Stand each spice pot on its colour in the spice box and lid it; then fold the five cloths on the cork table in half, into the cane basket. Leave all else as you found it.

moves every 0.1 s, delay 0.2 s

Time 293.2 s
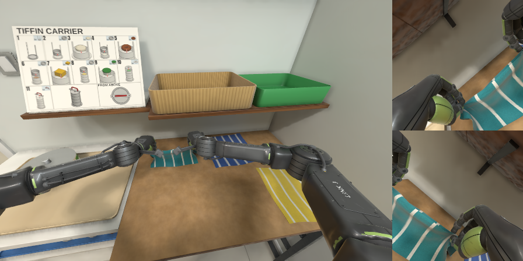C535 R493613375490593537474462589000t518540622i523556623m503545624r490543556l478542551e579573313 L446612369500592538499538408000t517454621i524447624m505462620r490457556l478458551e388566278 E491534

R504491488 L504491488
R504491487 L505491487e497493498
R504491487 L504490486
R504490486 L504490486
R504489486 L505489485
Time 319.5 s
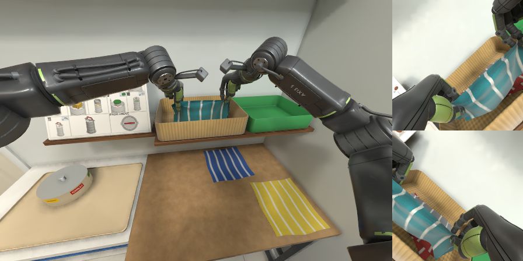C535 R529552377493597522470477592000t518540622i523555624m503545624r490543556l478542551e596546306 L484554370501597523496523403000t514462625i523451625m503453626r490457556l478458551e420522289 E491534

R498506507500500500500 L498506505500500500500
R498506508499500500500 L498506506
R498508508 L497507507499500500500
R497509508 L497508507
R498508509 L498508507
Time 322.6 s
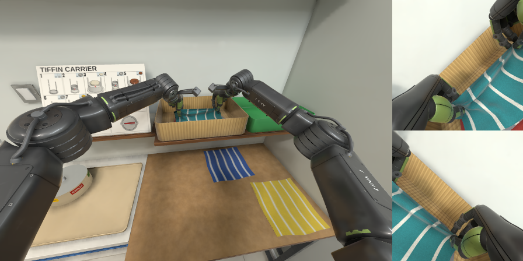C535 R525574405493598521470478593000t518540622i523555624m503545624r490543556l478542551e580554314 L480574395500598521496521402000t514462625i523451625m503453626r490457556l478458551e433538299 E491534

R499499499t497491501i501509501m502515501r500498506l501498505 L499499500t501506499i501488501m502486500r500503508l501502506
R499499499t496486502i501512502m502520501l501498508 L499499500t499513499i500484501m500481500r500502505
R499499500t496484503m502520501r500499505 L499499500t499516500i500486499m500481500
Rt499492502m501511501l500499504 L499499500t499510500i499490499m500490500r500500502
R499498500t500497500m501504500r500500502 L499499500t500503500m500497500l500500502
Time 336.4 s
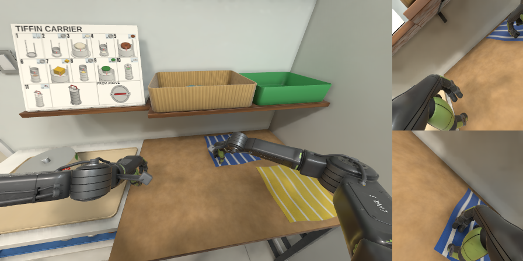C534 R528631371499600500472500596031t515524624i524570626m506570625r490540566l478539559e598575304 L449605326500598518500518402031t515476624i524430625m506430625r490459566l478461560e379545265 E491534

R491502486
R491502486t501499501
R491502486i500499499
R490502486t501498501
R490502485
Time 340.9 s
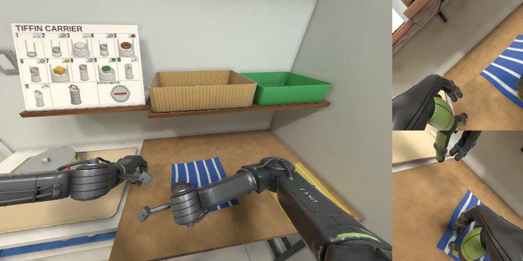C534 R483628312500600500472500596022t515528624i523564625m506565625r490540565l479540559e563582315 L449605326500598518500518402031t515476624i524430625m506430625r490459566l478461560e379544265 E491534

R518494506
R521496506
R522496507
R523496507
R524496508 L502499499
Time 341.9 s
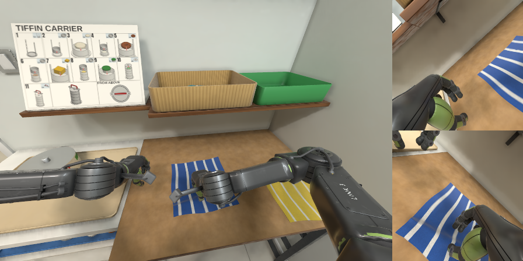C534 R505622320500600500472500596031t515524624i523569625m506570625r490540566l479539560e589572310 L453605326500599516500516401031t515476624i524430625m506430625r490459566l478461560e383543270 E491534

R522490509 L523504499496500500500e521496522
R521490509 L524504500496500500500e523497522
R519490509 L525505499496500500500e523498521
R518491508 L524505499496500500500
R518491508 L523504499497500500500
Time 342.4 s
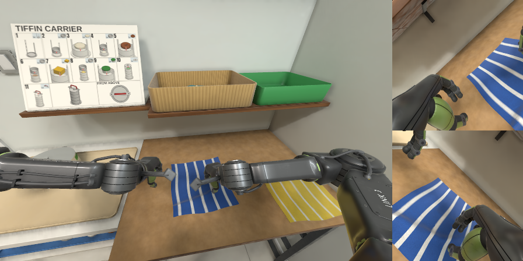C534 R517618326500600500472500596031t515524624i523569625m506570625r490540566l479539560e602567302 L465608326500600508500508400031t515476624i524430625m506430625r490459566l478461560e394542282 E491534

R517491507 L522503499497500500500
R515491507 L520503499497500500500
R514492507 L517503499497500500500
R512493506 L514503500498500500500
R507495503 L508501499
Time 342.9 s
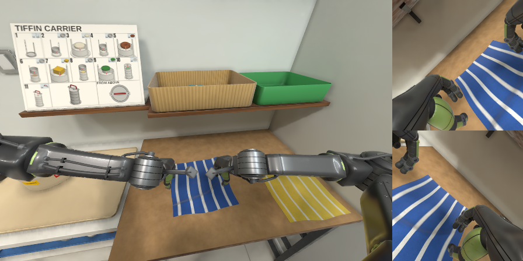C534 R526613330500600500472500596031t515524624i523569625m506570625r490540566l479539560e610564296 L477611325499600502500502400031t515476624i524430625m506430625r490459566l478461560e404543290 E491534

R502498500
L499499499
hold
hold
hold
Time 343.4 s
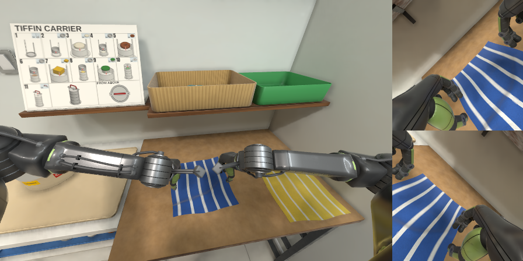C534 R528612332500600500472500596031t515524624i523569625m506570625r490540566l479539560e611563294 L481611325499600500500500400031t515476624i524430625m506430625r490459566l478461560e406543291 E491534

hold
R499499498
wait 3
R499502502 L499503501
R499506506500501500500 L499507504
R499509508 L499509506e502503502
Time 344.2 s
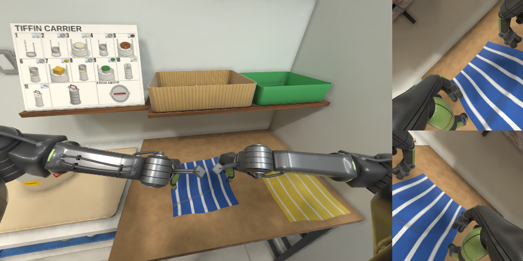C534 R528612332500600500472500596031t515524624i523569625m506570625r490540566l479539560e611564294 L481611326499600500500500400031t515476624i524430625m506430625r490459566l478461560e406544292 E491534

R499509509 L498509506
R499510509 L498510506501499500500
R499511509 L498511507
R498511510 L498512508
R499511510500501500500 L498513508
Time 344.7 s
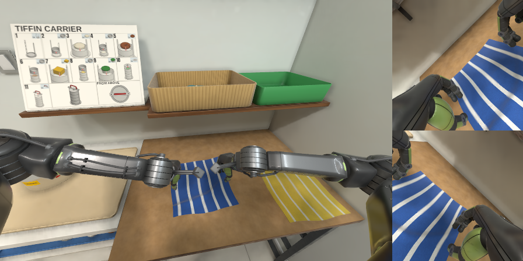C535 R528618337500600500473500596031t515524624i523569625m506570625r490540566l479539560e610566295 L480617329499600501501501400031t515476624i524430625m506430625r490459566l478461560e407547293 E491534

R499511510 L498512508501499499500
R499512509 L498512506
R499512507 L498511504
R499511504 L499510503
R499510502 L499510502
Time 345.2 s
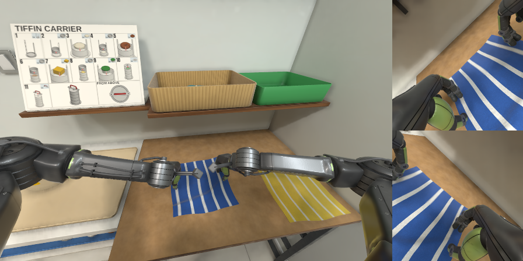C535 R528626342500600499474501597031t515524624i523569625m506570625r490540566l479539560e608569297 L479625334500600502502502400031t515476624i524430625m506430625r490459566l478461560e408553293 E491534

R499509501 L499509501e504502502
R500505500 L499505499e502500501
L500500499
hold
hold
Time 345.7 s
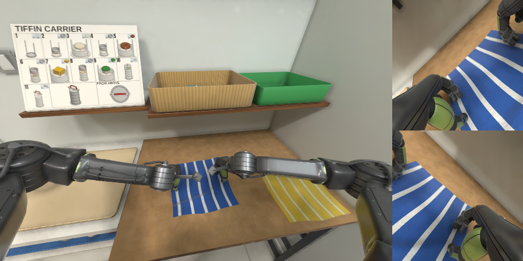C535 R527630344500600499474501597031t515524624i523569625m506570625r490540566l479539560e607571297 L479629335500600502502502400031t515476624i524430625m506430625r490459566l478461560e409554294 E491534

hold
hold
hold
R499498500
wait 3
R499500499 L499500499
R499501499 L499502499
R500502499 L499503499
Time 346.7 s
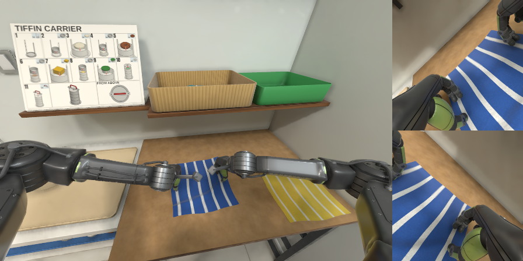C535 R527630344500600499474500597031t515524624i523569625m506570625r490540566l479539560e607571297 L479629335500600502502502400031t515476624i524430625m506430625r490459566l478461560e409554294 E491534

R500503499 L500503499
R500503499 L500503499
R500503499 L499503499
R500504499m501500500 Lm501500500
Rt500500501 Lt501501500
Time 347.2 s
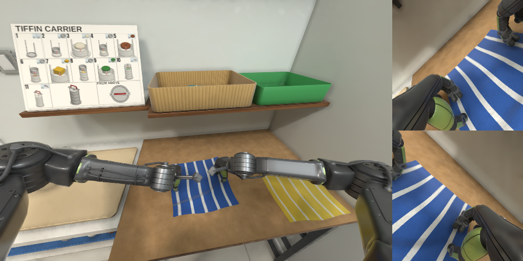C534 R527631344499600500474500597031t515524624i523569625m506570625r490540566l479539560e607572297 L479630335500600502502502400031t514476624i524430625m506430625r490459566l478461560e409555295 E491534

R500503498i501501500m501501501
hold
R500503499500500499500
Ri500501500 Lt501500501
Rm499500500
hold
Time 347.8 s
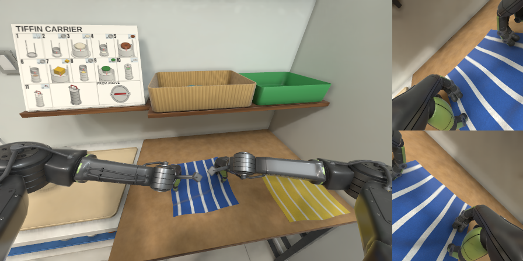C534 R527631344500600500474500597031t515524625i524570625m507570625r490540566l479539560e607572298 L479630335500600502502502400030t515476624i524430625m507430625r490459566l478461560e409555295 E491534

Ri499500500
Rm500501500 Lt502501500
hold
hold
Ri501500500 Lm499500500
R500503499499500500500 L499503499499500501500
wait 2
L499503499
Ri500500501
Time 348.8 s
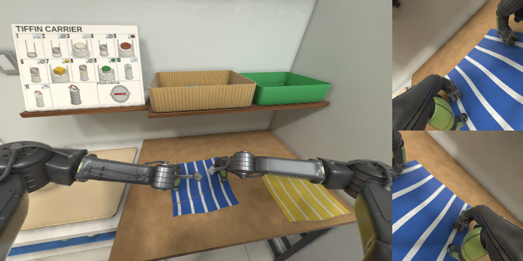C534 R527631345500600499474501597031t515524625i524570625m506570625r490540566l479539560e607572298 L479630336499600501502501400031t515477624i524431625m506431625r490459566l478461560e409555295 E491534

Li500499501
hold
Rt500500499 Lt502500501
R500503498
Ri500501500
Lt502500500i501498500
hold
Rt500500501
hold
Ri500501500m501500500
Li500498501
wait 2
Rm499500500 Li500497500
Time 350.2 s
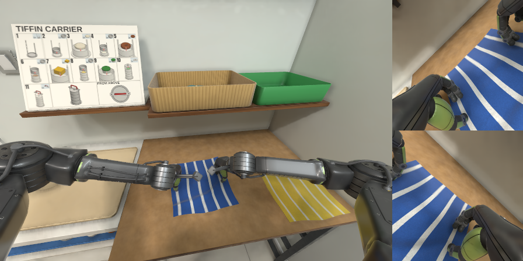C534 R527631344500600499474501597031t515524625i524570625m507570625r490540566l479539560e607572298 L479630336499600501502501400031t515477625i524431626m506430625r490459566l478461560e409555295 E491534

L499503498499500500500t501499500
Rt500505500i500496500m499495500 Lt500494500i500505500m500505500
Li500504500
Rt500506500i500495500 Lt500494500i500505500
Rt500502499i500495500m500495500 L500503498t500494500i500507500m500505500
Ri500495500 Lt500494500m500505500
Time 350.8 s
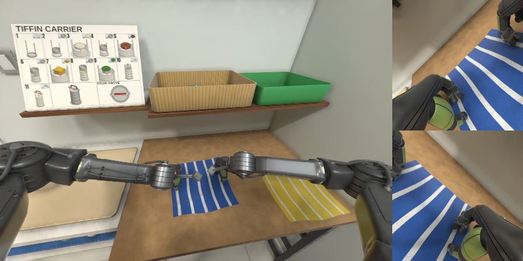C534 R527631344500600499474501597026t515525625i524567626m506566625r490540566l479539560e607572298 L479630336500600501502501400024t515473625i524432626m506435625r490459566l478461560e409555295 E491534

Ri500494500m500495500 Lt500493499i500507499m500505500
Ri500494500m500495500 Lt500493499i500502499m500505500
Ri500494500m500495500 Lt500494499m500505500
R500504496t500499500i500498499m500495500 Lm500505500
R500504496m500495500 Lt500496500m500505500
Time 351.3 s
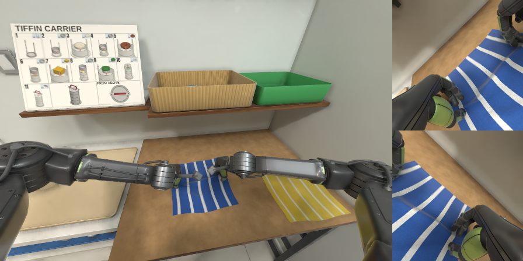C534 R527631345500600500474500597018t515527624i524562626m506558625r490540566l479539560e607572297 L479630336500600501502501400009t515463624i524436625m506443626r490459566l478461560e409555294 E491534

R500504496499500499500m500495500 L499504497m500505500
Rm500495500 Lt500497500m501500500
Ri499499500m500495500 Lt500496500
Rm500495500 L499503497t500495500m500499500
Rm500495500 Lt500495500
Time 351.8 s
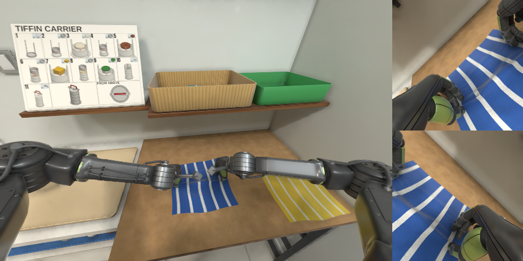C534 R527631345500600500474500597015t515526624i524562625m506551626r490540566l479539560e607572298 L479630336500600501502501400004t515460625i524437625m507444625r490459566l478461560e409555294 E491534

Rt500506499i500497499m500498498l500501499 Lt500494500
Rt501512498i499494498m500496497r500500497l501501498 Lt500494499
Rt501516496i499493498m500495496l501500497 Lt500494497i499503499m500504498l501500499
R500503498r500500497l501500497 Lt501487495i499507498m500508497r500500497l501500497
R500503498i500495499m499497499r500500497 L499503499t502483493i499509498m499510496
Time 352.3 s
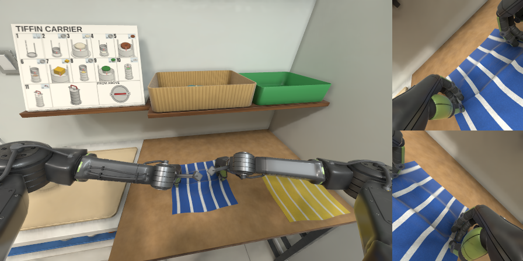C534 R527631344500600500474500597001t516535622i523557624m506546623r490540564l479539558e607572298 L479630335500600500502500400001t515457625i524438625m506445625r490459566l479461560e409555295 E491534

R500503498t500504499m499497499r500500497l500500498 L499502499t502485495m499508497r500500497l501500497
Rr500500497l500500498 Lr500500497l501500497
R500503497t500504499i499497499m500496499r500500497l500500498
Rt500505499l500501498 L499502499r500500497l500500498
Rr500501498l500501498 L499503499r499500497l500500498
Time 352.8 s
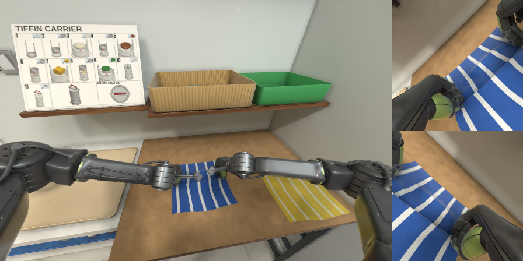C534 R527632345500600500474500597000t517540621i523554623m506545623r490540560l479539554e607572297 L479630335500600500502500400000t516450623i524443624m506448625r491460561l480461555e409555294 E491534

Ri500497500m500496499r500501498l500501498 Ll500500498
R500504498t499505499 Lr500499497l500499498
Ri500497500r499501499l500501499 Lr500499498
Rl500501499 Ll500499499
R500504497t499506498i500497499r500501499 Lr500499499l500499499
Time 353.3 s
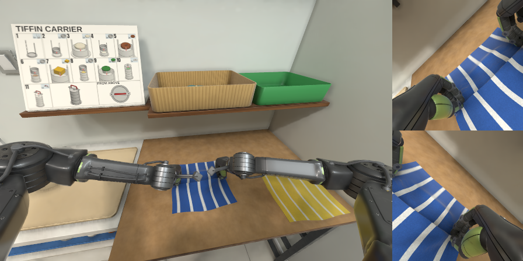C534 R527631345500600500474500597000t517541622i523551624m506542623r490541557l478541551e607572298 L479630336500600500502500400000t516450623i524443624m506449625r490459557l479460552e409555295 E491534

R499503497r500502499
Rt499506498 Lr500499499l500499499
Lr499499499
Ll500499500
Lr500499499
hold
hold
L499502498
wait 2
R500502497 L499501499
R500500497 L499500499
R499499497 L499498499
R499496498 L499496498
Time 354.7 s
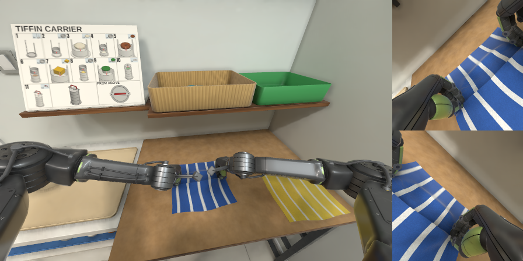C534 R527631344500600499474501597000t517542622i523550623m506542623r490543556l478542551e607572298 L479630335500600500502500400000t516450623i524443624m506449625r490457556l478458551e409555294 E491534

R499494498i499497499 L500495498
R500494499t500506498 L500494499t500491496
R500495499 L500495499
R499495499 L499496499
R499496499t499506498i499496499 L499497499
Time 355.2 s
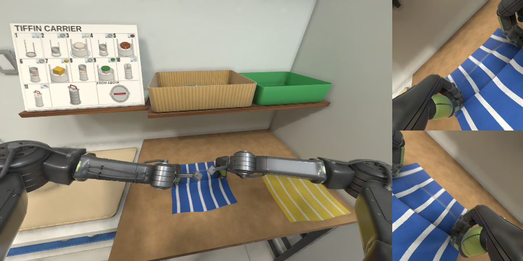C535 R527630344500600499474501597000t517542622i523552624m506541623r490543556l478542551e607571297 L479628335499600500502500400000t516449623i524442625m506449624r490457556l478458551e409554294 E491534

hold
hold
hold
R499498499i499496498m500503499 L499498499
R499497499t499501500i500501500m500508501r500500501l500500501 Lt500498498i499500499m500499499r500500501l500500501
R499496499t498486502i502515502m502522504r500499502l501499503 L500497499t499518502i501488501m501486501r500501504l501501504
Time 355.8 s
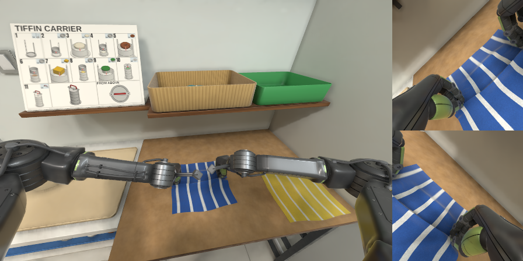C535 R527629344500600499474501597000t517542622i523551624m506542623r490543556l478542551e607571297 L479628335499600500502500400000t516449623i524442625m506449624r490457556l478458551e408553294 E491534

Rt498471503i502526502m502533505r500496506l501498507 L500497499t499531503i500479501m501474502r500502509l501502507
R500497499t498469502i500522500m502534502r500498505l500498505 L499497499t499533503i500478501m501471502r500502505l500502504
R500496499i499518499m499521499r500499504 L499497499t499526500m500480500
R499496499r500500502l500500502 L499496499r500500502l500500502
R499496499i499506500r500500502 L500496499
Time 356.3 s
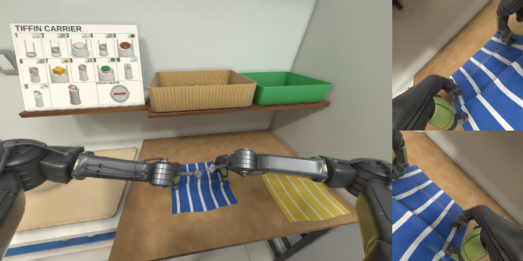C535 R527627344500600499474501597053t515512624i524580625m507582625r490540562l478539557e607570297 L479626335499600500502500400052t515485625i524418626m506418626r490459562l478461557e408553294 E491534

Rm499501500r500500502l501500502
R500497499r500500502 L499498499r500500502
Rr500500502 L499498499l501501501
hold
R499499499r500500501
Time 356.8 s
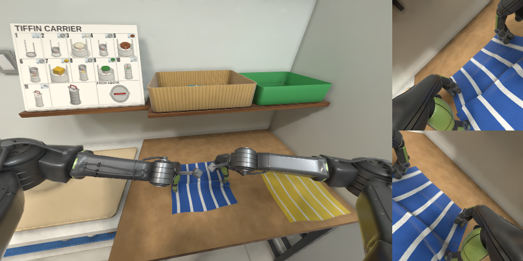C535 R527626344500600499474501597058t515510624i523583626m506583625r490540565l479539559e607570297 L479625335499600500502500400057t515489625i524417626m506417625r490459566l479461559e408552294 E491534

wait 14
L499499499
hold
hold
R500497497 L499499498
R500496495 L499499497
R500495495 L499499497
R500494495 L499500497
R500494494 L499500497
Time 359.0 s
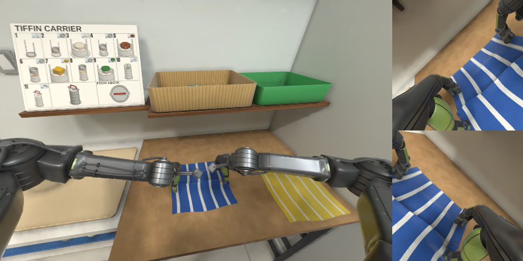C535 R528625342501600499474501597058t515510624i523583626m506583625r490540566l479539559e608569297 L479625334499600500502500400057t515489625i524417626m506417625r490459566l479461560e408552293 E491534

R499495493 L500500496
R500497492 L500500497
R500498491 L500501497
R500500490 L499501497
R501501491 L499501498
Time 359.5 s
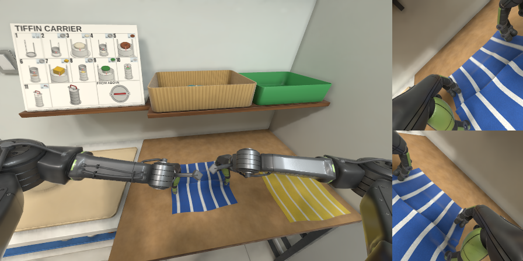C535 R528624339500600499474501597058t515510624i523583626m506583625r490540566l479539559e609569296 L479626333499600500502500400057t515489625i524417626m506417625r490459566l479461560e408553293 E491534

R501503493 L499501499
R500505496 L500502499
R499506498 L500502499
R499506499 L499502499
R499506499 L499502499
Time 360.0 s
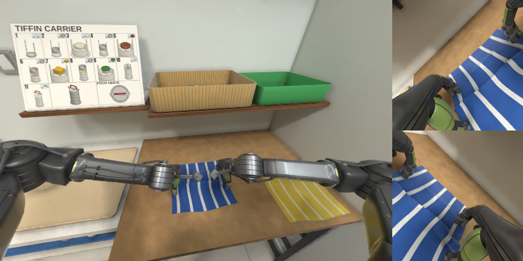C535 R528626336500600499474501597058t515510624i523583626m506583625r490540566l479539559e610570295 L479628333499600500502500400057t515489625i524417626m506417625r490459566l479461560e408554294 E491534

R499505499 L499501499
R500505499 L499501499
R500505499 L499501499
hold
hold
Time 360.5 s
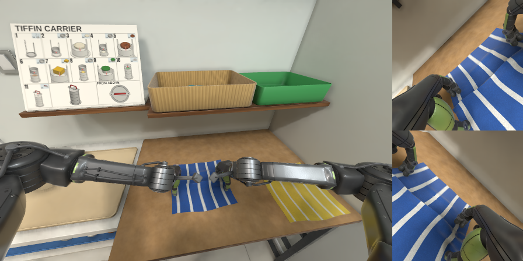C535 R528630336500600499474501597058t515510624i523583626m506583625r490540566l479539559e609571295 L479629333499600500502500400057t515489625i524417626m506417625r490459566l479461560e408555294 E491534

L500499499
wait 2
R499500499 L499500499
R499501499 L499501499
R500502499 L499502499
R500502499 L500502499
L500502499
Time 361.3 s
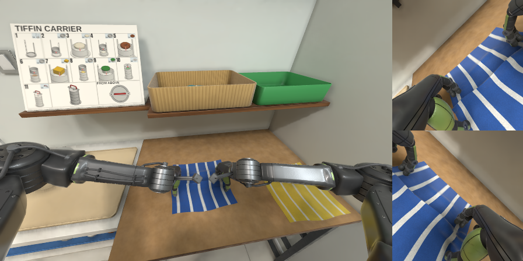C535 R528630336500600499474501597058t515510624i523583626m506583625r490540566l479539559e609572295 L479629333499600500502500400057t515489625i524417626m506417625r490459566l479461560e408555294 E491534

R499501499 L499502499
R499502499 Li500499500
hold
R500502499
Rt500494500i501506500m501507500 Lt500507500i500492500m500493501
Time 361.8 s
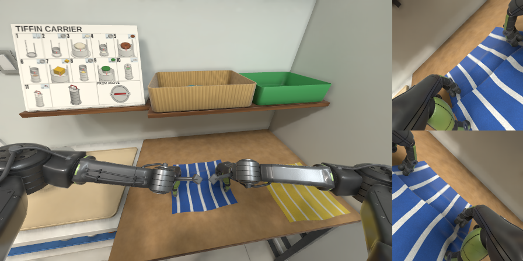C534 R528631337500600500474500597058t515510624i523583625m506583625r490540566l479539559e609572295 L479630333499600500502500400057t515490625i524417625m506417625r490459566l479461560e408556294 E491534

Rt500483500i501521499m501522500 Lt501521499i500478499m501479500
Ri501525498m501527499 Lt501524497i500475497m501474499
Rt500487499i500522496m500525498 Li500481497m501475498
Ri499505499m500517498 Lt500503499i500498500m500483497
Rt500498500i499495502 Lt499497501i500504502m500491498
Rt500499500m499503500 L500501499m499497500
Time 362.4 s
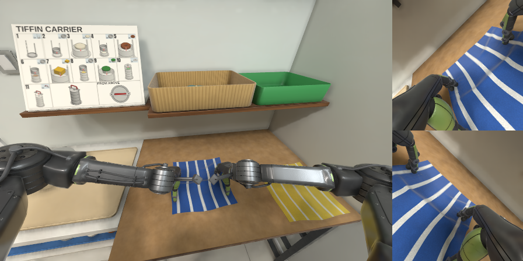C534 R528631337500600500474500597096t515493624i524608623m507609624r490540566l479539559e609572295 L479630333499600500502500400096t516513622i524391623m507392624r490459566l479461560e408556294 E491534

Ri500496501m499499500 Li500505501m499504501
R500501498t500505501i500498501m500493502 L500501498t500497501i500505501m500509502
R500502498t500510502i500496501m500489502r500500498l500500499 Lt500497501i500505501m500511502
Rt500512502i500495502m500489502r500500497l501500497 Lt500497501i500504501m500510502
Rt500509501i500496501 L499502498t501497501i500503501m500510502
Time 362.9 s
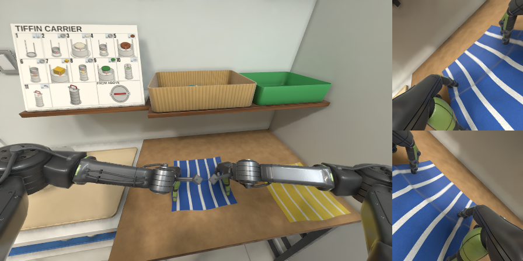C534 R528631337500600500474500597096t515493624i523605625m506611624r490540566l479539559e609572295 L479631333499600501502501400096t515510623i524397625m506390624r490459566l479461560e408556294 E491534

Rt500505501i500499501m500494501r500500497 Lt501497501m500510501
R500502498t500502500r500500497l500500498 Lm500509501
Rt500501500m500497501r500501498 Lm500509502
Rt500499500i500501500l500501499
Rt500499500r500501501l500500501 Lt500497500i500500501
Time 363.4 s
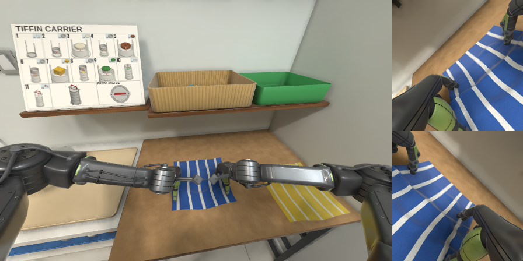C534 R528631337500600500474500597090t515498625i523601626m506605625r490540561l479539555e609572295 L479630333499600501502501400096t515509624i524399626m506397625r490459566l479461560e408556294 E491534

R500502498m500498500r500500502 Li500499500m500507501
Rt500498499l500500502 L499502497t500498500i500498500
Rm500499500r500500502 Lt500499500
R500501498i500501500 Lt500498500m500507501
Rt500499500m500498501l500500501
